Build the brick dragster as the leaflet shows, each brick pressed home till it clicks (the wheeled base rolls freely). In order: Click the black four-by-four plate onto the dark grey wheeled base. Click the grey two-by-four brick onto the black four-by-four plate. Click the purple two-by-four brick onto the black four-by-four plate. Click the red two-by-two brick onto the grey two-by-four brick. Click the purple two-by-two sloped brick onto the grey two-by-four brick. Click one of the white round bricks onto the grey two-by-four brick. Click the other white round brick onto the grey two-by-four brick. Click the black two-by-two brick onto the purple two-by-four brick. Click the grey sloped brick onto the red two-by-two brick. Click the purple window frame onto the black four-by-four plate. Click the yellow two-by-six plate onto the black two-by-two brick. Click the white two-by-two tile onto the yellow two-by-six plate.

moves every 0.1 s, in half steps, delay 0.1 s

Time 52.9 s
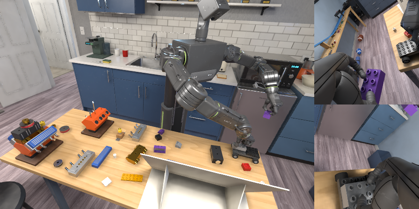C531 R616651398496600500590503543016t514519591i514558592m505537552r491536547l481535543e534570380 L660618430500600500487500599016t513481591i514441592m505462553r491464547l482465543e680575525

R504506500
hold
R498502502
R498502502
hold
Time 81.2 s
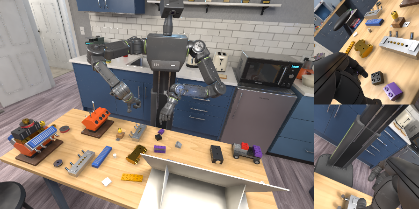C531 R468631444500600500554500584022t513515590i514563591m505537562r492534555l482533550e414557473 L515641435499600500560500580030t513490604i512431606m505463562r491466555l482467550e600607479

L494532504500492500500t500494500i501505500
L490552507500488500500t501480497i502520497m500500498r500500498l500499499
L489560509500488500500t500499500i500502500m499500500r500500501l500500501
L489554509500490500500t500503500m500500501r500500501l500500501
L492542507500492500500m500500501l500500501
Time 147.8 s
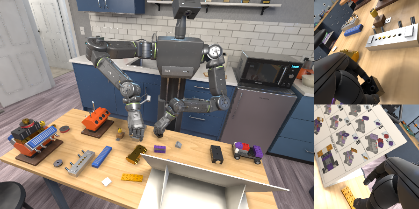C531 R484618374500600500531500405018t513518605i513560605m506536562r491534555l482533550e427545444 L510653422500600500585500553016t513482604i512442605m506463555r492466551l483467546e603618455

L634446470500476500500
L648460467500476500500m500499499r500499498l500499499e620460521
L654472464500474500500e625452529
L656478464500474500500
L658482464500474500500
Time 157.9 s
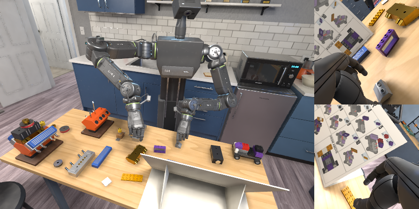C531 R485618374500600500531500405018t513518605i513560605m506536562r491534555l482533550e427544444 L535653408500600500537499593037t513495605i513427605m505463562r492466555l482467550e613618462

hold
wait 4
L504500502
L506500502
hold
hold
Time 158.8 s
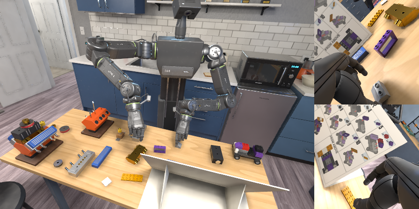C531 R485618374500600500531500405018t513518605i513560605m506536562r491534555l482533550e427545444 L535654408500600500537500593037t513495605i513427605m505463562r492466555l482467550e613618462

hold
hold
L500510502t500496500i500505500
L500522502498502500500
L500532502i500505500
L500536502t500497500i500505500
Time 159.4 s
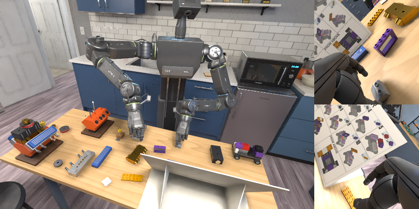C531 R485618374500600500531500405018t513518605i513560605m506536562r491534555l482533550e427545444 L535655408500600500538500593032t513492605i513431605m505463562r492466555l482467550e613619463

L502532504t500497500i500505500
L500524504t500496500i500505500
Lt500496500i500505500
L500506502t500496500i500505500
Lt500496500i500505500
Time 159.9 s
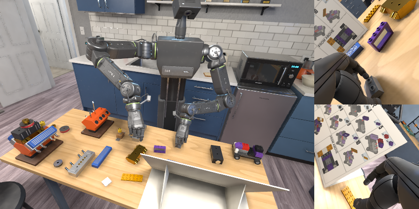C531 R485618374500600500531500405018t513518605i513560605m506536562r491534555l482533550e427545444 L535661408500600500538500592024t513487605i513437605m505463562r492466555l482467550e612620464

Lt500496500i500505500
Lt500495500i500505500
Lt500495500i500505500
Lt500498499i500503499
Lt500494499i501507498m500500499r500500499l500500499
Lt501489498i502511497m500500497r500500497l500500498
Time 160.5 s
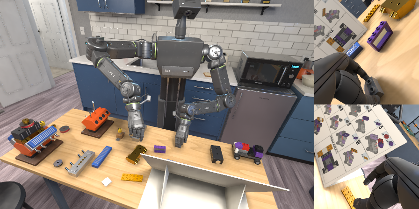C531 R485618374500600500531500405018t513518605i513560605m506536562r491534555l482533550e427545444 L535661408500600500538500592018t513484605i513442606m505463562r492466555l482467550e612620464

Lt501487498i502512497
L502496502t501487497i501512497m500500497l501500498
L508486501m500500497r500500498l501500498
L516474499r500500498
L538462495500498500500m500500497r500500498l500500498
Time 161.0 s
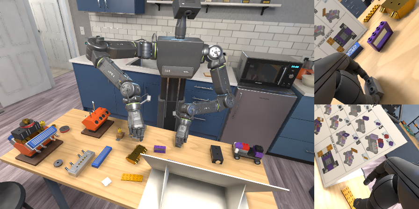C531 R485618374500600500531500405018t513518605i513560605m506536562r491534555l482533550e427545444 L536660408500600500538500592017t513482604i513443605m505463558r492466552l483467547e613619464

L566456491
L597452487500496500500m500500497r500500498l500500498e582458502
L623452485500496500500
L641454481500496500500
L649456481500496500500m500499498r500499498l500499499
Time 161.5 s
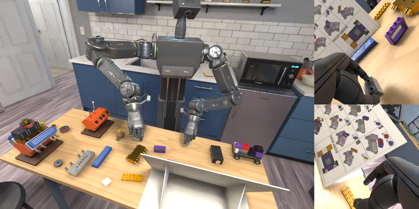C531 R485618374500600500531500405018t513518605i513560605m506536562r491534555l482533550e427545444 L551652406500600500536501593017t513482604i512443605m505463554r492466549l482467545e628611465

L651458478500494500500
L651458478
L651458478500494498500
L651458478500494498500
L651458478t500488498r500499499l500499499
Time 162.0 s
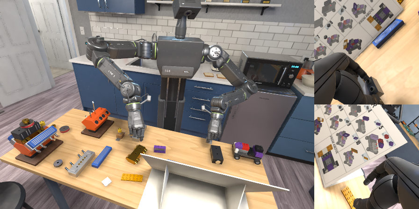C531 R485618374500600500531500405018t513518605i513560605m506536562r491534555l482533550e427545444 L580644402500600500533500594017t513482604i512443605m505462553r492466548l482466544e648594472

L651460478500494500500
L649462479
L647468479500494500500
L631480482
L609494484500496498500
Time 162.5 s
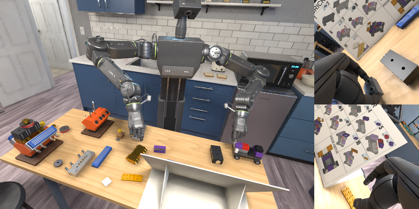C531 R485618374500600500531500405018t513518605i513560605m506536562r491534555l482533550e427545444 L609637397500600500530500595017t512482604i512443605m505462553r492465547l482465543e660574479

L575508490500496498500
L544518495
L522518500
hold
hold
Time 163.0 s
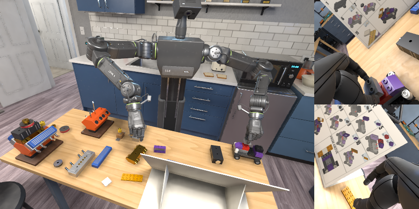C531 R485618374500600500531500405018t513518605i513560605m506536562r491534555l482533550e427545444 L621639396500600500528500596017t512482604i512443605m505462553r492465547l482465543e661571481

hold
L498498502
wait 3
L496498502
hold
L496498502
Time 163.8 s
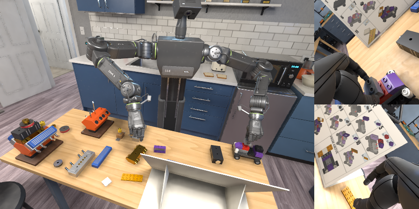C531 R485618374500600500531500405018t513518605i513560605m506536562r491534555l482533550e427545444 L621640396501600500528500596017t512482604i512443605m505462553r492465547l482465543e661571481

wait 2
L496502500498500502500
L496506498
L496510500
L496510502
L496510502
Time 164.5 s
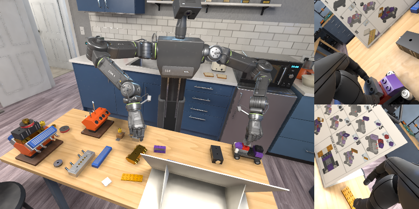C531 R485618374500600500531500405018t513518605i513560605m506536562r491534555l482533550e427545444 L621641395500600500528500596017t512482604i512443605m505462553r492465547l482465543e660572480

L498508502
L498506502
hold
L498502502
hold
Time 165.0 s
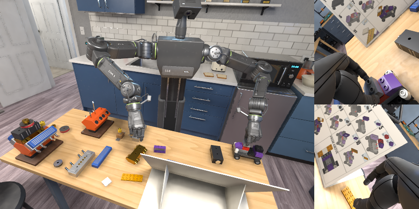C531 R485618374500600500531500405018t513518605i513560605m506536562r491534555l482533550e427545444 L620642395500600500528501596017t512482604i512443605m505462553r492465547l482465543e660573480

L498500500
hold
L500500498
hold
hold
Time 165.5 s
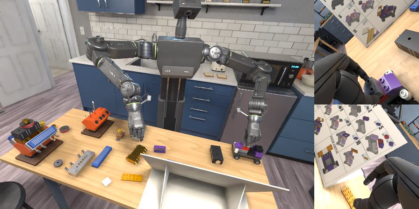C531 R485618374500600500531500405018t513518605i513560605m506536562r491534555l482533550e427545444 L620642395500600500528501596017t512483605i512444605m505462553r492465547l482465543e660574480

L498500500
hold
hold
hold
hold
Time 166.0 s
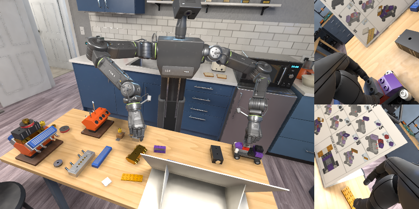C531 R485618374500600500531500405018t513518605i513560605m506536562r491534555l482533550e427545444 L620642395500600500528500596017t512483605i512444605m505462553r492465547l482465543e660574480

hold
Lt502482496i503516495m500500501
L500502502t503469489i505528488r500500501l500501501
Lt506456478i508539476
L500504504t506456477i508539475r499499500
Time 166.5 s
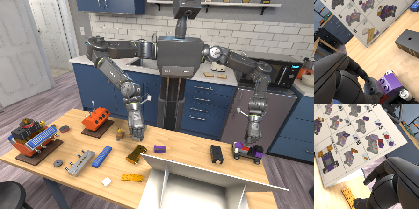C531 R485618374500600500531500405018t513518605i513560605m506536562r491534555l482533550e427545444 L620642395500600500528500596017t513483604i513445605m505462553r492465547l482465543e660574480

L498508502t506455477i508540475l500499500
L498512502i508540474m500500499l500499499
L498516500t506457477i509541474
L500520500
L500522500
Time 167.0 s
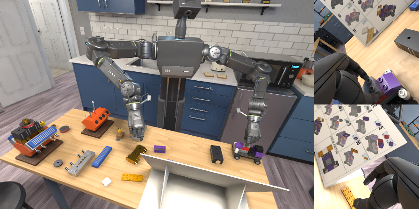C531 R485618375500600500531500405018t513518605i513560605m506536562r491534555l482533550e427545444 L620643395500600499528501596015t513481604i513444605m505462553r491464547l481465543e660574480

L500524500
hold
L500522498
L500522498
hold
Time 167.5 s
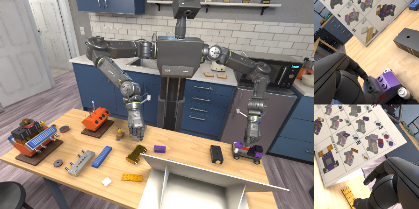C531 R484618375500600500531500405018t513518605i513560605m506536562r491534555l482533550e427545444 L620644395500600499528501596015t513480604i512443604m505462553r491464547l481465543e659575480

hold
hold
Rt499497500i499504501
Rt499488501i499514501
Rt500478500i500523500
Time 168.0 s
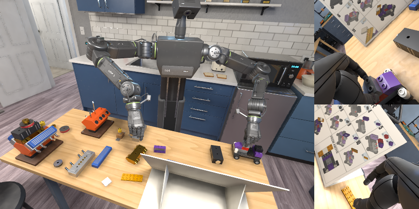C531 R484618375500600500531500405020t513517605i512563606m506536562r491534555l482533550e427545444 L620644395500600499528501596015t513481604i513444604m505462553r491464547l481465543e659575480

Rt500475498i501524497
Rt500481497
hold
Rt500496499
hold
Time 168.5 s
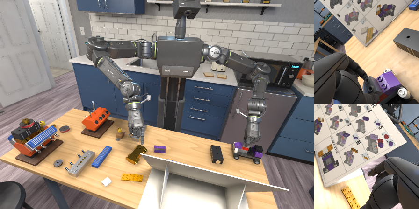C531 R484618375500600500531500405059t512489603i513585605m506537562r491534555l482533550e427545444 L620644395500600499528501596015t513481604i513444604m505462553r491464547l481465543e659575480

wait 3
R497518488500504500500t500504501i500496500 L502514498t503472490i505527489
R494538478500510500500t500508500i499490493 L502510498t501495499i501505499
R487564465500518500500t500511497i500489491 L502504498t500501500i500499500
R485582455500524500500t500513490i500492488 L502498500t500501500i500498500
R478600448500530500500t500513487i500494489 L500492502i500497500
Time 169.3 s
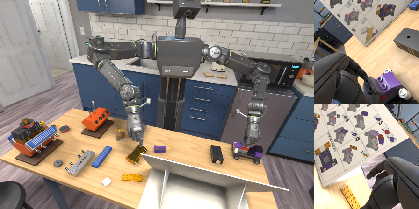C531 R483624371500600500526500403043t513499603i513573599m506537562r491534555l482533550e429549441 L620645395500600500528500596019t513484604i513443604m505462553r491464547l481465543e659575480

R474612444500534502500t500510490i500497494e551570458 L498488504t500500499i500497500
R472622444498536502500t500504495i500496497e561576457 L496482504t500506500i500492501m500501503r500501502l500501502
R474622444498536502500t500502499i500498499 L498478504t500509500i500490501m500500505r500502503
R478614452498532500500t501510498i502488497m500500498r500500498l500500499 L500470502t500506501i500493501m500500505r500502506l501502505
R483598463498528500500t500501499i500499500m499500500r501500500l501500500 L498464502t500502500m500500505l501501502
